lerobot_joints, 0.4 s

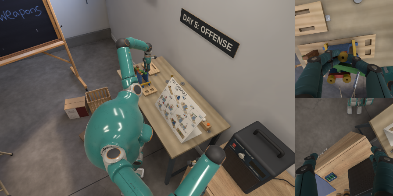R joints 110 73 -66 98 111 -105 -36, 453 -239 339, 0 0 -100, 0 100 0, 126, tips 0 -75 146, 12 74 147, -12 74 147. L joints 57 143 -99 95 -47 56 -117, 80 708 176, -2 3 -100, 40 -92 -4, 15, tips 0 16 144, 12 -16 146, -12 -15 146. Torso joints 463. Base. Camera 242 -544 1204, -9 66 -75, 99 12 -1
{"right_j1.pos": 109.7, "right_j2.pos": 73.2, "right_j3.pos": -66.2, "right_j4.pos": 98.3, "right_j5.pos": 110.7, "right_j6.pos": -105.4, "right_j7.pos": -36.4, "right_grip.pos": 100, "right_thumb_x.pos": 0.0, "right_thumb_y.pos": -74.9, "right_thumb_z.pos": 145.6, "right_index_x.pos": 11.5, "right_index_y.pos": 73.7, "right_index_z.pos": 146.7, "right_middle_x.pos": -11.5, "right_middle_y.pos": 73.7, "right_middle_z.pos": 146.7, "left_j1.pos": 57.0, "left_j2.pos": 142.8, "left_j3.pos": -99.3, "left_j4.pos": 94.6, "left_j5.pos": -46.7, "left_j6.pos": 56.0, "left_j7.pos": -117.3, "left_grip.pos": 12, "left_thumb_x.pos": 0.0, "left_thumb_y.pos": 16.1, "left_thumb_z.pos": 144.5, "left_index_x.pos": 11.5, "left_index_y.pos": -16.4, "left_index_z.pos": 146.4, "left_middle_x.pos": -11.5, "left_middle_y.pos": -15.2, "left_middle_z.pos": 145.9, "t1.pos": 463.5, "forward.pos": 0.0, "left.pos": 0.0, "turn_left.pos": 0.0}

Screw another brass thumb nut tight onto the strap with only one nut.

{"right_j1.pos": 109.7, "right_j2.pos": 73.1, "right_j3.pos": -66.3, "right_j4.pos": 98.2, "right_j5.pos": 110.7, "right_j6.pos": -105.4, "right_j7.pos": -36.4, "right_grip.pos": 100, "right_thumb_x.pos": 0.0, "right_thumb_y.pos": -74.9, "right_thumb_z.pos": 145.6, "right_index_x.pos": 11.5, "right_index_y.pos": 73.6, "right_index_z.pos": 146.8, "right_middle_x.pos": -11.5, "right_middle_y.pos": 73.6, "right_middle_z.pos": 146.8, "left_j1.pos": 59.9, "left_j2.pos": 143.5, "left_j3.pos": -100.4, "left_j4.pos": 95.0, "left_j5.pos": -48.8, "left_j6.pos": 56.6, "left_j7.pos": -129.2, "left_grip.pos": 0, "left_thumb_x.pos": 0.0, "left_thumb_y.pos": -16.0, "left_thumb_z.pos": 125.4, "left_index_x.pos": 11.5, "left_index_y.pos": 12.6, "left_index_z.pos": 131.4, "left_middle_x.pos": -11.5, "left_middle_y.pos": 9.8, "left_middle_z.pos": 133.9, "t1.pos": 463.4, "forward.pos": 0.0, "left.pos": 0.0, "turn_left.pos": 0.0}
